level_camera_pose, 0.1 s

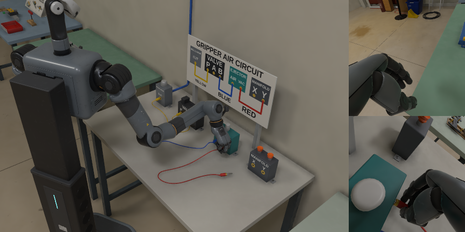R 237 1154 1362, -12 97 23, 53 26 -81, 6, tips 16 37 123, 25 61 125, 6 58 124, -14 43 56. L -586 1020 1821, 15 91 38, 99 -14 -5, 26, tips 17 -26 123, 25 -68 125, 6 -69 124, -13 -40 67. Base. Camera 2059, 0 58 82, 100 -1 0
R559789591488597523553526419006t500500500i500500500m500500500r500500500 L353755705515591538599486495026t500500500i500500500m500500500r500500500 B500500500

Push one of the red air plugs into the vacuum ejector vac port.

R562788593489597523554525419000t504515495i499491497m500494497 L354755705514591538599487495026i500499500
